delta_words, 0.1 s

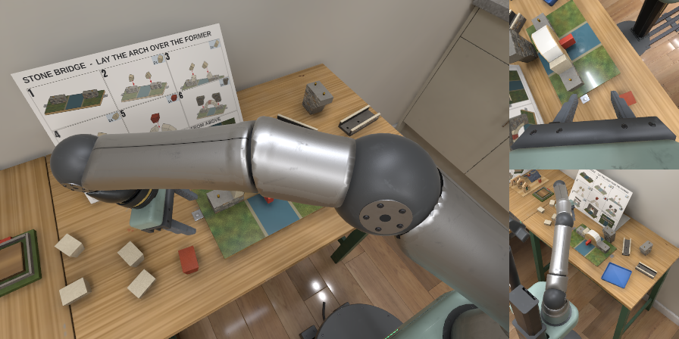R -112 502 237, 46 88 10, 6 8 -99, 62. Camera 598, 3 82 56, 100 -3 0

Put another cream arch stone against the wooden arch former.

R left 33 down 10 near 38 cw 11 tipleft 4
